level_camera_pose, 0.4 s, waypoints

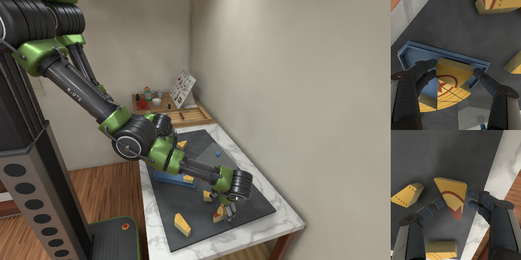R 134 658 502, 10 99 8, 62 0 -78, 44, tips 0 -30 145, 12 30 146, -12 31 146. L -107 633 817, 0 100 0, 37 0 93, 68, tips 0 42 145, 12 -42 146, -12 -43 146. Base. Camera 1585, 2 50 87, 100 -4 0
R533664375510599508562500422044t500500500i500500500m500500500 L473658454500600500537500593068t500500500i500500500m500500500 B500500500

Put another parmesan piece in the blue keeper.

R533665375509599508562500422048t500498500i500501500m500499500 L473661454500600500537500593053t500490499i500509499m500509499
